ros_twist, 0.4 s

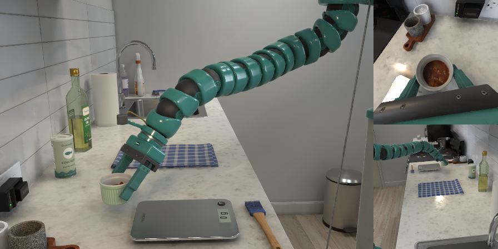R 903 -329 981, 65 -15 -75, -22 -98 0, 72. Camera 1352 334 1327, -69 -68 -25, -70 72 -2

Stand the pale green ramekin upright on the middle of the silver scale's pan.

twist: {linear: {x: -0.088, y: 0.179, z: 0.003}, angular: {x: 0.00, y: 0.00, z: 0.00}}
gripper: {position: 0.060}
